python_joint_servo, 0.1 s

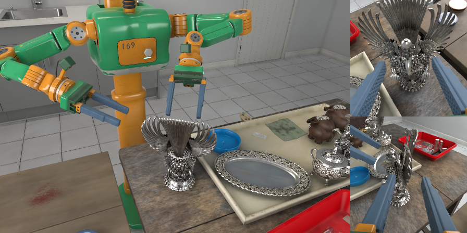R joints 17 75 -20 118 -62 32 -40, 421 -130 230, 56 76 -32, 78 -61 -9, 40. L joints 104 48 -106 133 -138 54 73, 430 41 207, 68 -41 -61, -53 -85 -1, 72. Torso joints 791. Camera 975 -211 574, -78 33 -54, 38 93 1
right.servo_j([0.293, 1.307, -0.344, 2.052, -1.076, 0.556, -0.690])
right.gripper.move(0.040)
left.servo_j([1.818, 0.841, -1.858, 2.325, -2.408, 0.936, 1.277])
left.gripper.move(0.072)
torso.move(0.791)

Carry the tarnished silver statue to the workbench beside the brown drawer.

right.servo_j([0.063, 1.428, -0.082, 1.986, -0.783, 0.630, -0.904])
left.servo_j([1.942, 0.963, -1.845, 2.399, -2.237, 0.931, 1.175])
